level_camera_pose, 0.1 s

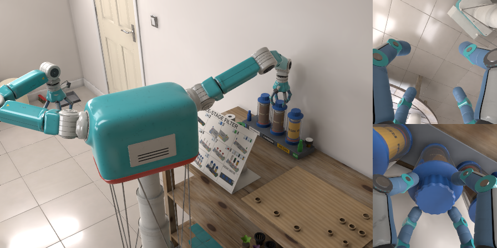R 445 1035 1894, 1 100 1, -27 0 96, 56, tips 0 -35 123, 36 0 123, 0 35 123, -35 0 123. L -626 913 1649, 0 100 0, 96 0 29, 80, tips 0 46 123, 47 0 123, 0 -47 123, -46 0 123. Base. Camera 1259, -2 52 86, 100 5 0
R611759724501600501473500596056t500500500i500500500m500500500r500500500 L343728662500600500596500529080t500500500i500500500m500500500r500500500 B500500500

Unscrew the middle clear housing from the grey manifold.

R611759724501600501482500598049t500504500i495500500m500496500r505500500 Lt500499500
